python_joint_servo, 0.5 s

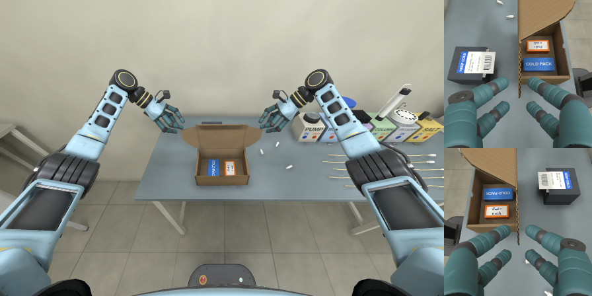R joints 67 28 -40 55 87 -96 19, 610 -179 225, 1 61 -79, 100 0 1, 17, tips 19 -17 131, 19 17 131, -19 17 130, -19 -17 130. L joints 65 27 -35 56 83 -98 19, 608 180 226, 1 -62 -79, -100 0 -1, 22, tips 19 19 131, 19 -19 131, -19 -19 131, -19 19 131. Torso joints 818. Base. Head 0 48. Camera 134 0 617, 67 0 -74, 0 -100 0
right.servo_j([1.176, 0.492, -0.690, 0.953, 1.513, -1.678, 0.327])
right.gripper.move(0.017)
right.move_thumb(0.019, -0.017, 0.131)
right.move_index(0.019, 0.017, 0.131)
right.move_middle(-0.019, 0.017, 0.130)
right.move_ring(-0.019, -0.017, 0.130)
left.servo_j([1.138, 0.480, -0.609, 0.985, 1.454, -1.706, 0.332])
left.gripper.move(0.022)
left.move_thumb(0.019, 0.019, 0.131)
left.move_index(0.019, -0.019, 0.131)
left.move_middle(-0.019, -0.019, 0.131)
left.move_ring(-0.019, 0.019, 0.131)
torso.move(0.818)
base.move(0.000, 0.000, 0.000)
head.move(0.000, 0.837)

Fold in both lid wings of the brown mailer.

right.servo_j([1.092, 0.446, -0.710, 0.987, 1.473, -1.572, 0.311])
right.gripper.move(0.006)
right.move_thumb(0.019, -0.011, 0.131)
right.move_index(0.019, 0.011, 0.131)
right.move_middle(-0.019, 0.013, 0.131)
right.move_ring(-0.019, -0.013, 0.131)
left.servo_j([1.031, 0.448, -0.626, 1.062, 1.413, -1.591, 0.357])
left.gripper.move(0.008)
left.move_thumb(0.019, 0.011, 0.131)
left.move_index(0.019, -0.012, 0.131)
left.move_middle(-0.019, -0.012, 0.131)
left.move_ring(-0.019, 0.012, 0.131)
head.move(-0.002, 0.836)
